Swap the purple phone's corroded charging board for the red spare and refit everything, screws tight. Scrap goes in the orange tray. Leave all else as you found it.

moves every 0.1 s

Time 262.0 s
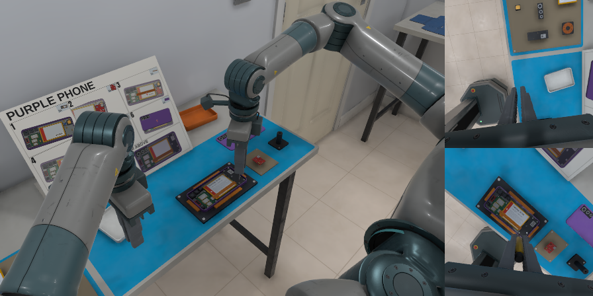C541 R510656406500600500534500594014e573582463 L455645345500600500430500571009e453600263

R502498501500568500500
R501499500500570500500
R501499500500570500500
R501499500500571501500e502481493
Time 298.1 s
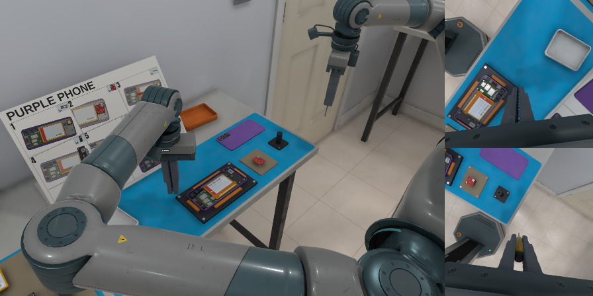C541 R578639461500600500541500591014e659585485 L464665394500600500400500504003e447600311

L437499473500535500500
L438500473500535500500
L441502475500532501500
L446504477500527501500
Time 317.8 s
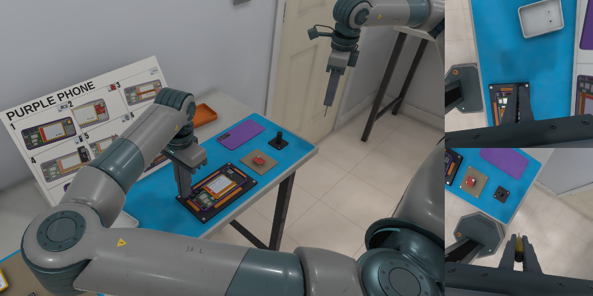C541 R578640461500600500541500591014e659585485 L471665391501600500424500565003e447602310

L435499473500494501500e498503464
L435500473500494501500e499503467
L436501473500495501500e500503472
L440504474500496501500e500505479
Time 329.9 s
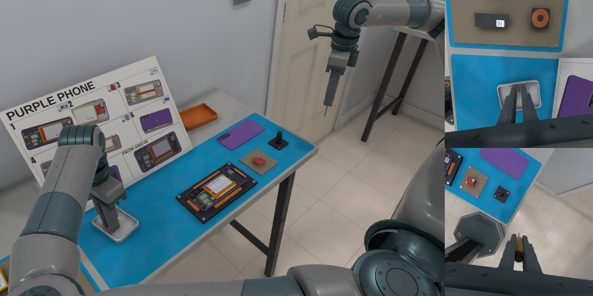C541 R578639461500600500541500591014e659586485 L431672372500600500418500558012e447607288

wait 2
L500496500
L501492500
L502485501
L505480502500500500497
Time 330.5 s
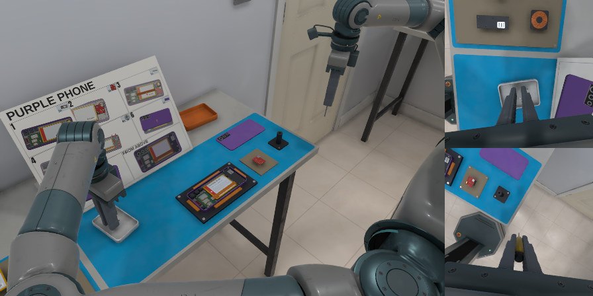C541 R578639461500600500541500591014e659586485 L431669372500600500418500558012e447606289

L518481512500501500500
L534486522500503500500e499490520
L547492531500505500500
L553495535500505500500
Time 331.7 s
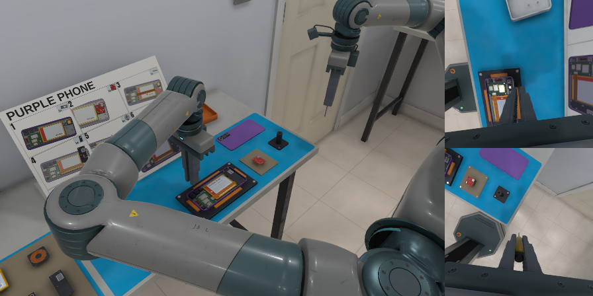C541 R578640461500600500541500591014e659585485 L481665406500600500428500569009e450600324

L553501534500504499500
L550504532500504499500
L540506526
L529508518
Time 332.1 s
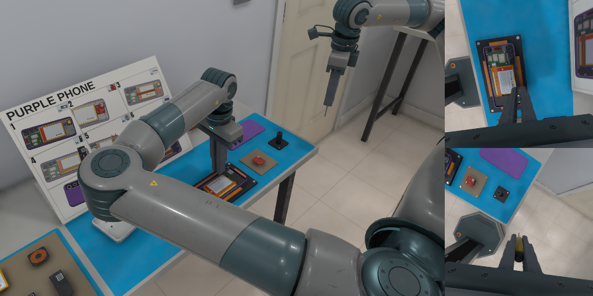C541 R578640461500600500541500591014e659585485 L497666416500600499430501572009e455600341

L515506509
hold
L501500500501500500500
hold
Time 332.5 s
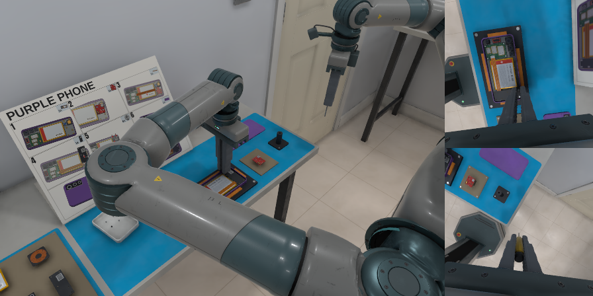C541 R578640461500600500541500591014e659585485 L500668418500600500430500572009e457601345

hold
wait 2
L500499497
L499499497
hold
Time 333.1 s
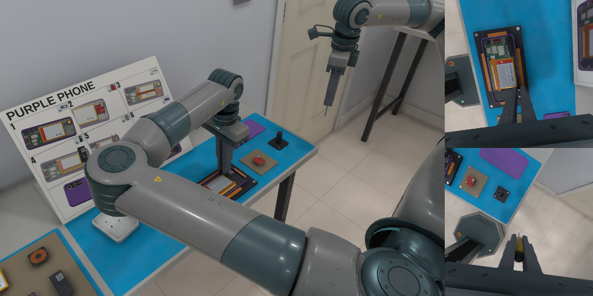C541 R578640461500600500541500591014e659585485 L500668418500600500431500572009e457601345

hold
hold
L500501499
L500503498
L500505498
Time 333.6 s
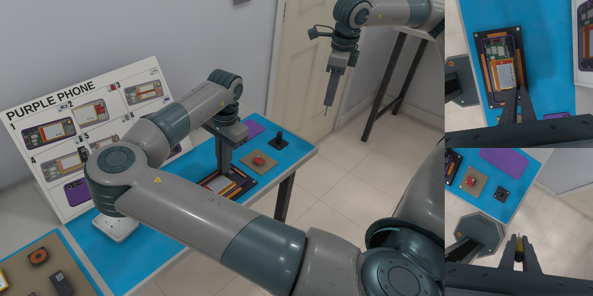C541 R578640461500600500541500591014e659585485 L499668418500600500431500572009e456601344

L500504498
hold
L500500499
L500500499500500500497
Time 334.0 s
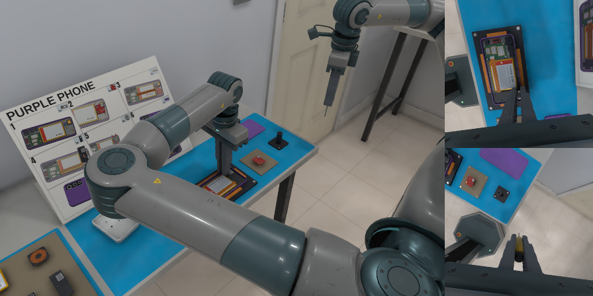C541 R578640461500600500541500591014e659585485 L499669418500600500431500572009e456602344

hold
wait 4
L500498499
L500497499
L500495499
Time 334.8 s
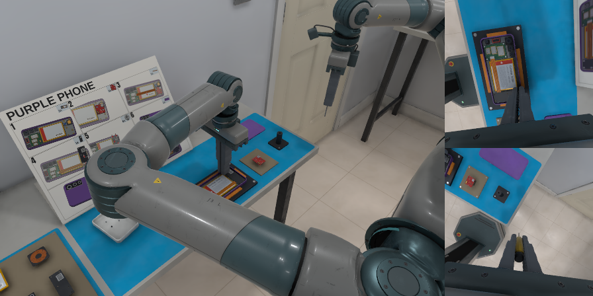C541 R578640461500600500541500591014e659585485 L499669418500600500431500572003e456602345

L500493499
hold
hold
L501499499500500500497
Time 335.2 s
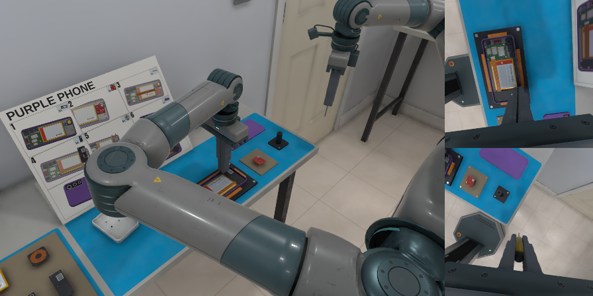C541 R578640461500600500541500591014e659585485 L499668418500600500431500572001e456601344

hold
hold
L500499498
L500499499500500500509
hold
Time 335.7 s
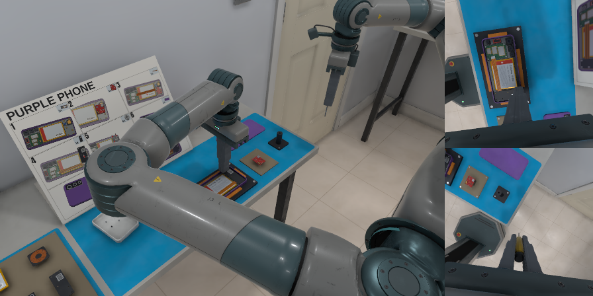C541 R578640461500600500541500591014e659585485 L499668418500600500431500572000e457601345

hold
hold
hold
L500499498500505500500
L500499498500513500500
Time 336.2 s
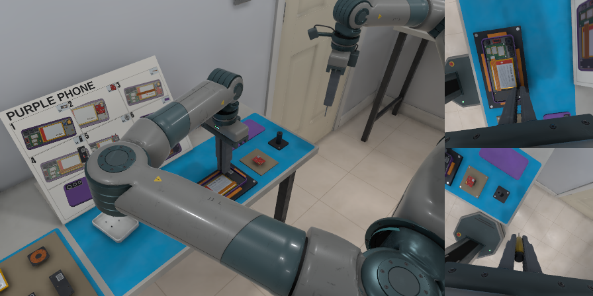C541 R578640461500600500541500591014e659585485 L499668418500600500431500573008e457601345

L500499498500526500500
L500500499501537500500
L500500499501545500500
L500500498500549500500
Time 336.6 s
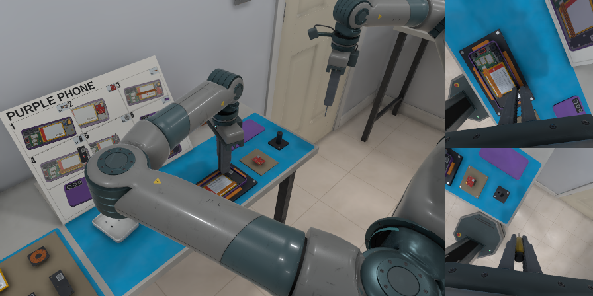C541 R578640461500600500541500591014e659585485 L499668418500600500464500593008e456603345

L500499498500543500500
L500499499500534500500
L500499499500521500500
hold
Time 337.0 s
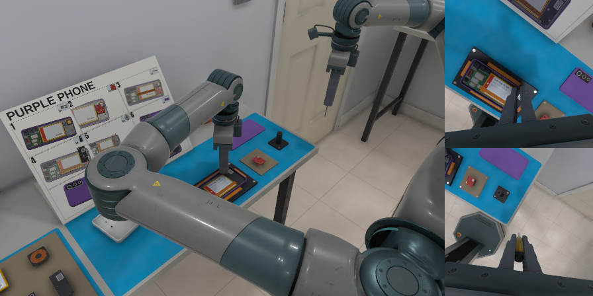C541 R578640461500600500541500591014e659585485 L499668418500600500508500600008e456604345

hold
hold
L501501499
L501503499
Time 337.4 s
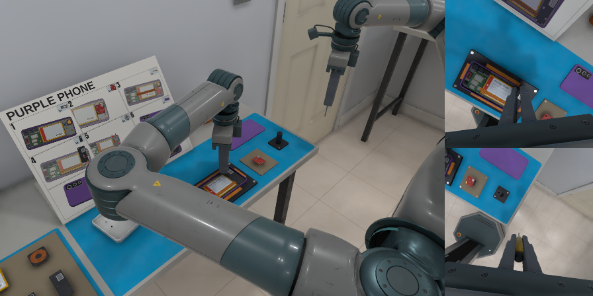C541 R578640461500600500541500591014e659585485 L500668418500600500511500599008e456604345

L501504499
L500504499
hold
L500502498500500500497
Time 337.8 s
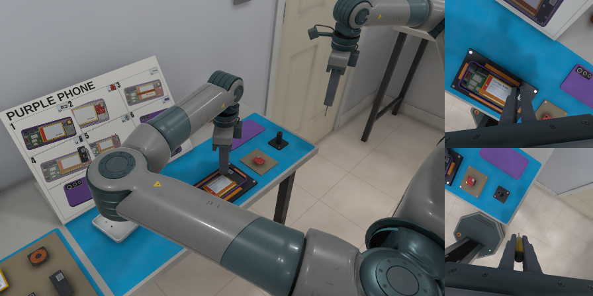C541 R578639461500600500541500591014e659585485 L500669418500600500511500599008e456605345

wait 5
L500499499500500500500
hold
hold
hold
R497498497500523500500 L500499498500500500509
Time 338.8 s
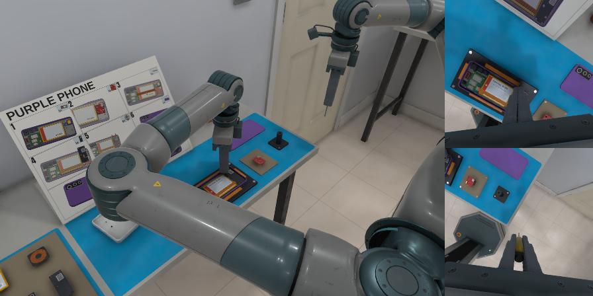C541 R578640461500600500541500591014e659585485 L500669418500600500511500599000e456605345

R494498495500546500500
R487498491500561500500e485487499
R481499487500564500500e480481498 L499497498
R474500484500564500500e473474496 L499490498
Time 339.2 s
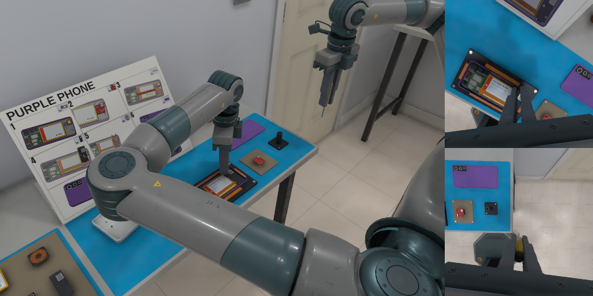C541 R575639459500600500586500551014e654581485 L500669418500600500511500599008e456605345

R470501481500565501500e467473494 L499481498500500500505
R464501478500565501500e461469491 L496469494
R461501476500565501500e456469489 L492460488500498500500
R457502474500565501500e450471487 L483464474501492500500
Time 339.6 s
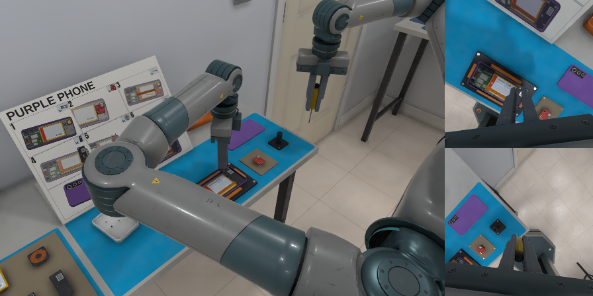C541 R563640453500600500597500475014e642570482 L498660416500600500510500599013e456599343

R453503472500565501500e446474485 L473477461500485500500
R450504471500565501500e443475482 L465491451500480500500
R448505469500565501500e441476479 L462497447500478500500
R448506469500565501500e440477475 L462499446500479500500
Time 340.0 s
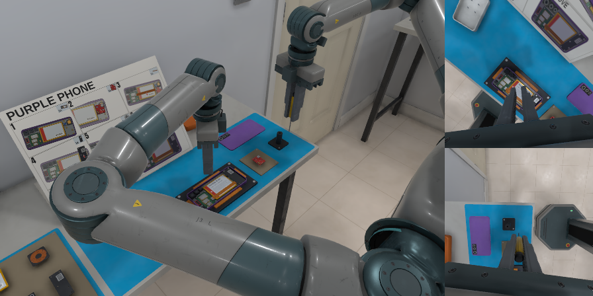C541 R545642443501600500551499414014e622561476 L487654402500600500489500599013e450597326

R448506469501566501500e440478470 L462499446500479500500
R448507469501567501500e440479465 L461499445499479500500
R448508469501568501500e442481462 L461499445499479500500
R449509470500568501500e444484460 L461499445499479500500
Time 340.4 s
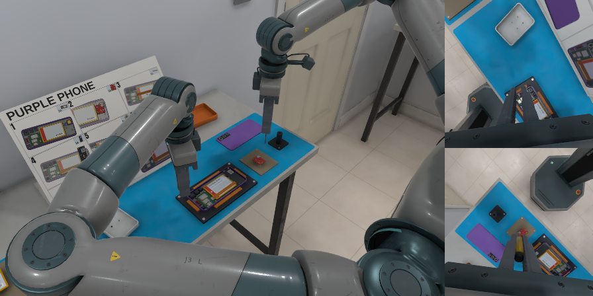C541 R527645433501600500473501404014e601553465 L473654383500600501464499593013e447598303

R452509472500568502500 L461499445500479500500
R456510474500568502500 L462499446500479500500
R460511477500568501500 L463499447499479500500
R465512480500568501500 L468499454499482500500
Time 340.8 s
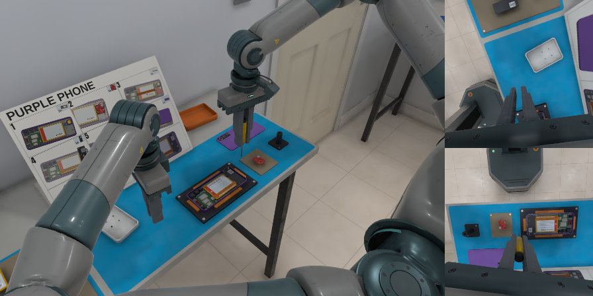C541 R510649423500600500411500455014e584548450 L459654364501600501442500581013e448601281

R471513483500568501500e465491456 L475499464499486501500
R478514487501568501500 L484499477499491501500
R485514491501568501500 L493499488
R491511495500555501500 L498498496500498500500
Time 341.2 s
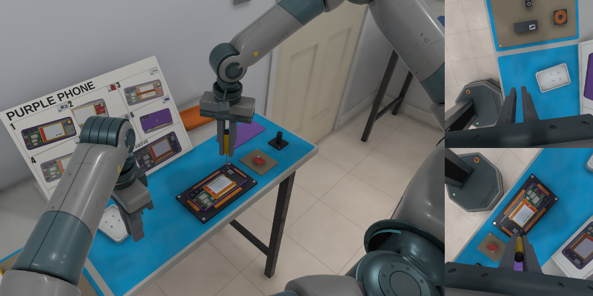C541 R501654418500600500406500535014e573544435 L452654354500600500431500573013e450602271

R497507498500533501500
R500502500
R502500500500503500500
L502499500
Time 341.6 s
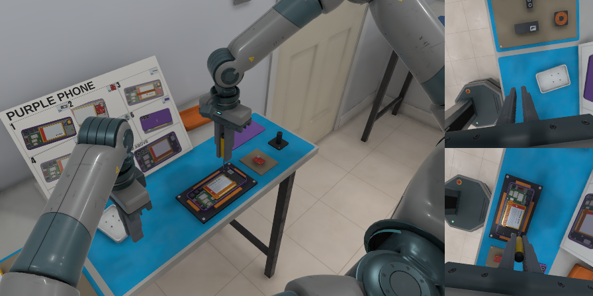C541 R500656418500600500420499561014e571543431 L451654354500600500431500572013e450602270

hold
hold
R501499500500500500500
L503499501
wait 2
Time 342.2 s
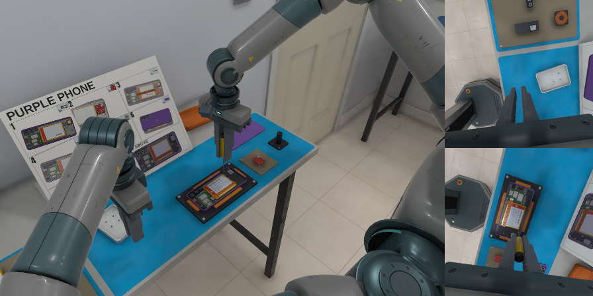C541 R500656418500600500421500561014e571543431 L452654354500600500431500572013e450602271

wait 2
R502500500
R502501500
R502504500
R502506500500496500500
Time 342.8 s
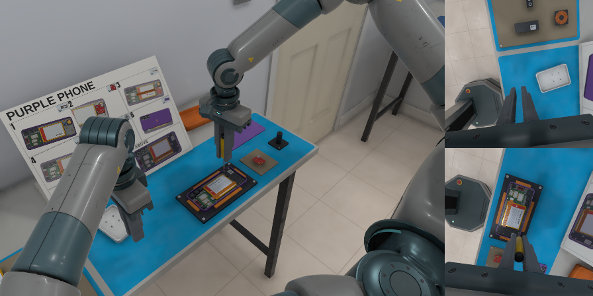C541 R500656418500600500420500561014e571543431 L452654354500600500431500572013e450602271

R502505500500475500500e498516519
R502505500500452500500e500528536
R501505500499434500500
R501505501499428499500
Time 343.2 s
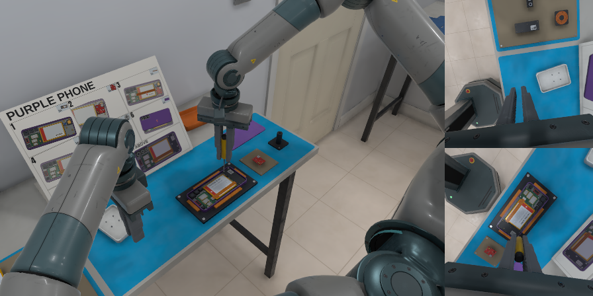C541 R500656418500600501402500519014e572549439 L452654354500600501431500572013e450602271

R501505500499426499500
R501505500500425500500 L501499500
R501505500500425500500
R501505500499425500500e499529522
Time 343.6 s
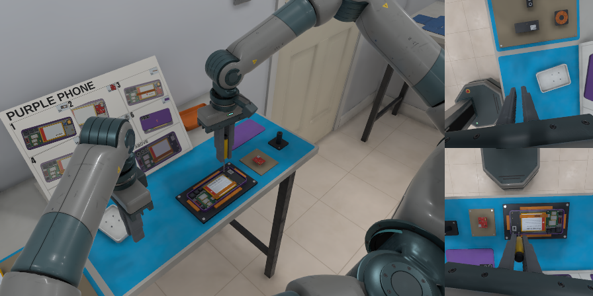C541 R500656418500600501423501436014e573558449 L452654354500600501431500572013e450602271

R501505500499426499500
R501505500499426499500
R502505500499425500500
R502505500499425500500e498528515
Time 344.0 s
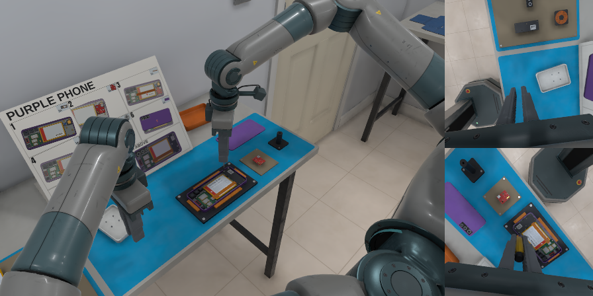C541 R499656418500600501502501400014e573567455 L452654354500600500431500572013e450602271

R502505500500425500500e498525512
R502505499500426500500e497524510
R502505499500426500500e496524509
R502505500500427499500e496523508
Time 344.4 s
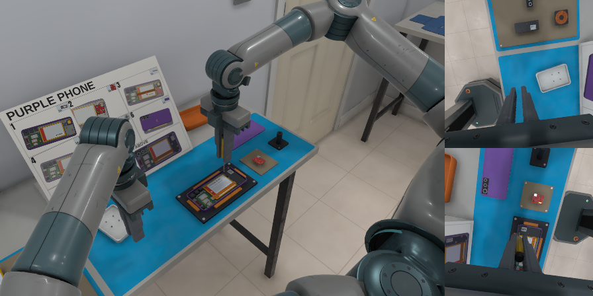C541 R500656418500600501579501439014e573574459 L452654354500600500431500572013e450602271

R502505500500428499500e497523508
R502505500499429499500e497522507
R502505500499429499500e497521506
R502505500499429500500
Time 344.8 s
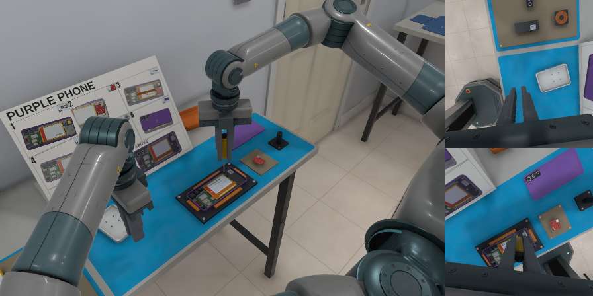C541 R500656418500600500598500520014e572579462 L452654354500600500431500572013e450602271

R501505500500429500500
R501505500500429500500
R501505500500429499500e496518503
R502505500500429499500e497517503
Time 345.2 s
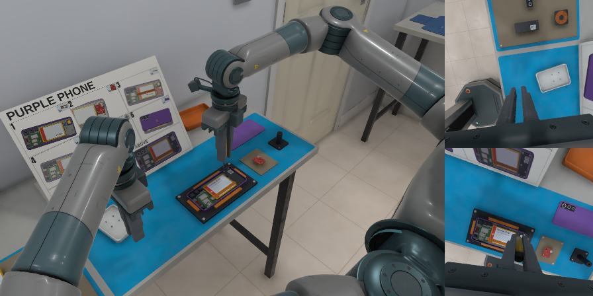C541 R500656418500600500550500587014e572585463 L452654354500600500431500572013e450602271

R502505500500441500500e497513502
R502505500500464500500
hold
hold
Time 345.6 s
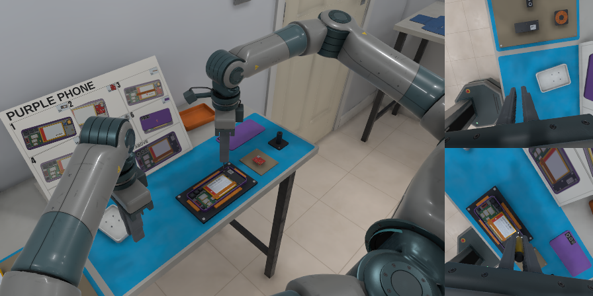C541 R500656418499600501500499600014e572587464 L452654354500600500431500572013e450602271

hold
hold
R502501499
R502497499500505500500
R501496499500525500500
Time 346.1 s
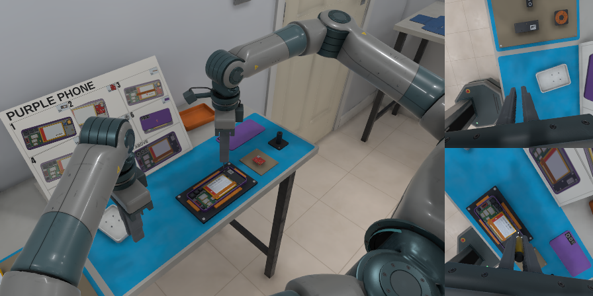C541 R500656418500600501503499600014e572587464 L452655354500600500431500572013e450602271

R501496499500547500500
R502497500500563500500e500488496
R502498500500568500500
R501499500499570501500
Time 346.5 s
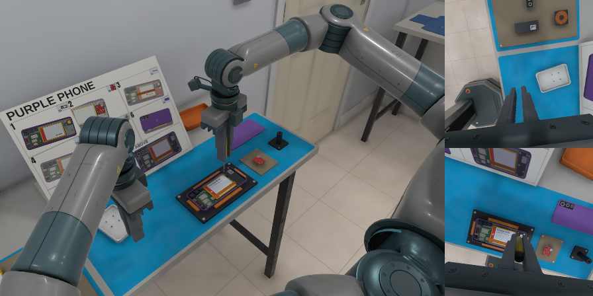C541 R500656418500600501569499572014e572583463 L452654354500600500431500572013e450602271

R501499500499570501500
R501499500500570501500e501486495
R502499500500570500500
R501498499500570501500
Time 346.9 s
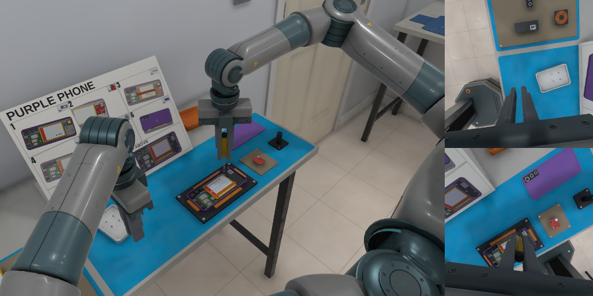C541 R500656418500600500600500496014e572578461 L452654354500600500431500572013e450602271

R501499499500572501500e500483492
R501499500500573501500
R501499500500574500500
R501499501499573501500e500480489
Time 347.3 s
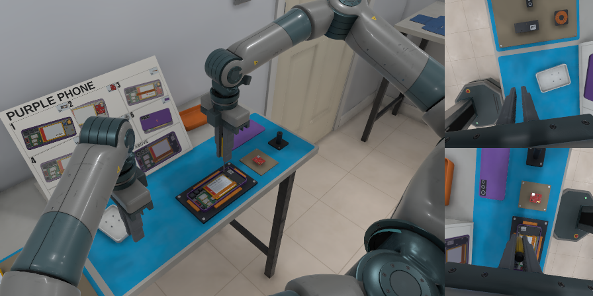C541 R500656418500600500560500420014e573572458 L452654354500600500431500572013e450602271

R501499501500573501500
R502499500500573501500
R502499500500574500500
R502499500500574500500
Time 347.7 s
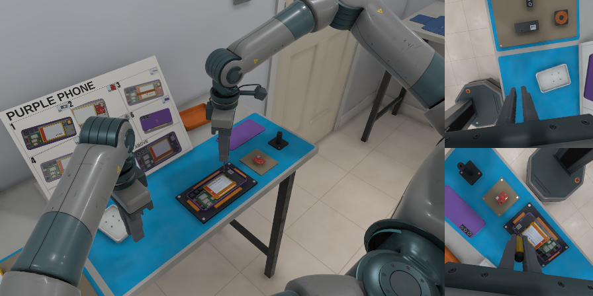C541 R500656418500600500476500403014e573564454 L452654354500600500431500572013e450602271

R501499501500574500500e498478482
R502499500500573500500
R501499500500573501500
R502499500500574501500
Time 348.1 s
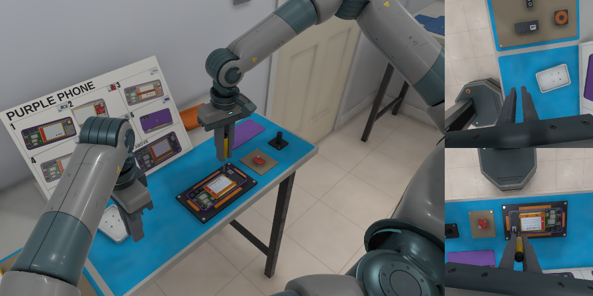C541 R500656418500600500409500458014e573556448 L452654354500600500431500572013e450602271

R502499500500574500500
R502499500500574500500e495477469
R502499500500573500500
R501501501501558500500
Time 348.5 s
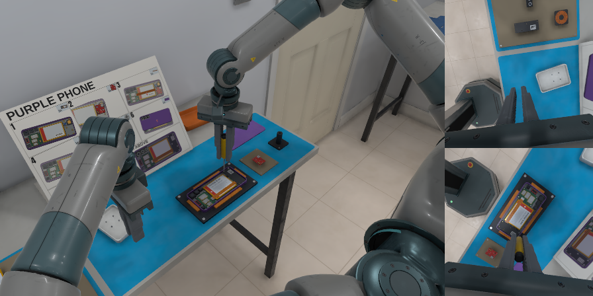C541 R500656418500600500410500544014e572547438 L452655354500600500431500572013e450602271

R501504500500534500500
R501506500500498500500
R501505500500463500500
R501505500500439500500
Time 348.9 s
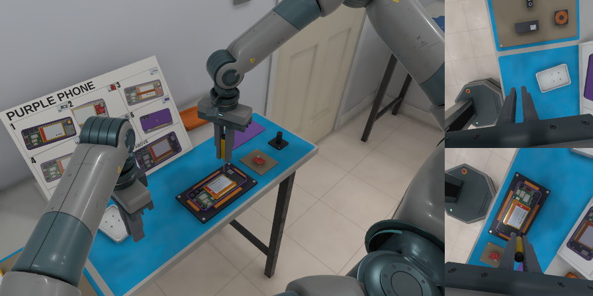C541 R500656418500600501407500538014e571546435 L452654354500600500431500572013e450602271

R501505501499428500500
R502505500499425499500
R502505500499425500500
R502505500500425500500
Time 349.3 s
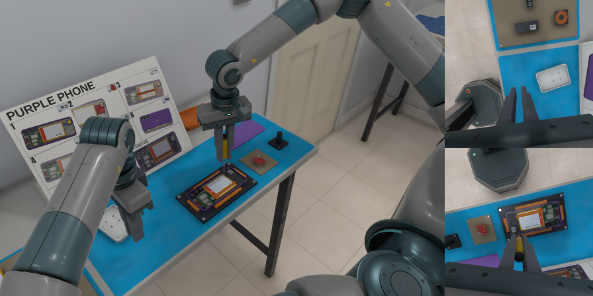C541 R500656418500600501412500453014e572555446 L452654354500600500431500572013e450602271

R502505500500425500500e499529523
R501505500500424499500e497529520
R501505500499424499500e497530519
R501505500499425499500e498530518
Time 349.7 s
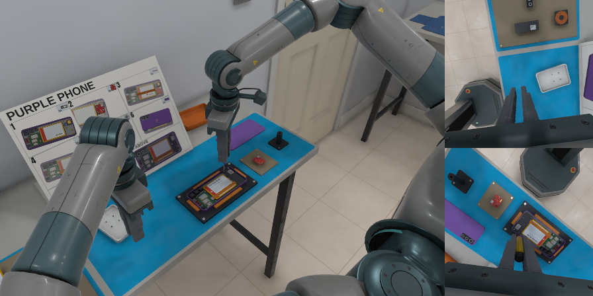C541 R500656418500600501482501402014e572563453 L452654354500600501431500572013e450602271

R502505500499425500500e498529517
R502504500499425500500e498527515
R502504500499424500500e498527514
R502504500499424499500e498528513
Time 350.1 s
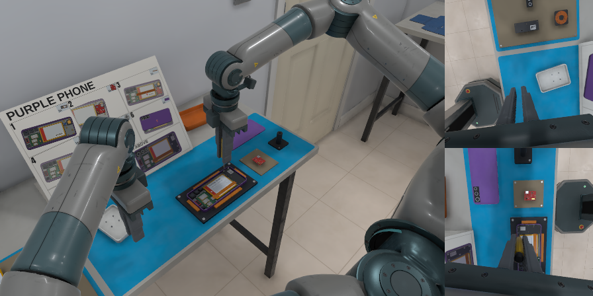C541 R500657418500600501565501424015e572570457 L452654354500600500431500572013e450602271

R502503500499425499500e498526511
R502503500499427499500
R502503500499427499500
R502503500499427499500
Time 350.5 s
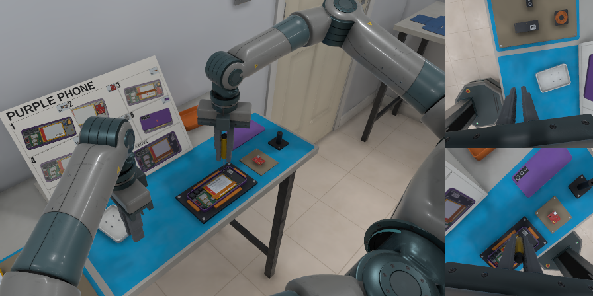C541 R500657418499600501600501500014e572577461 L452654354500600500431500572013e450602271

R502502500500427499500e497521506
R502502500500427499500
R502502501500427500500e496517503
R501502501500427499500
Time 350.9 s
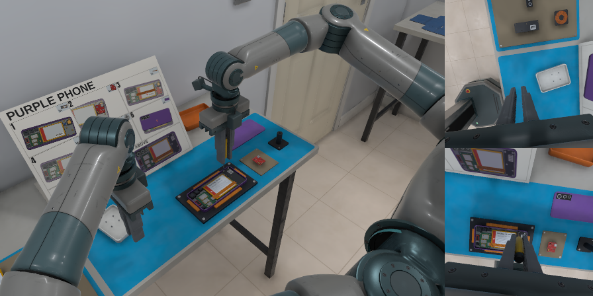C541 R500657418500600500566500575015e572583463 L452654354500600500431500572013e450602271

R501502501500428500500
R501501500500433500500
R501501500500453500500e499509502
R501501500
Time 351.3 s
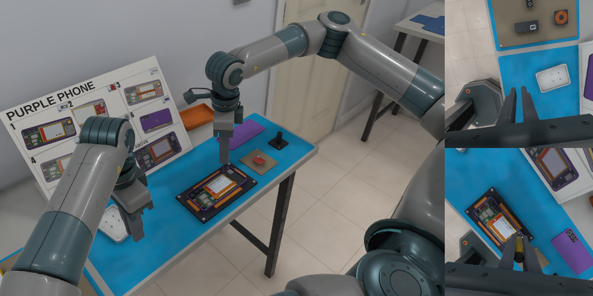C541 R500657418500600500503500600015e571588464 L452654354500600500431500572013e450602271

hold
R501501500500497500500
hold
hold
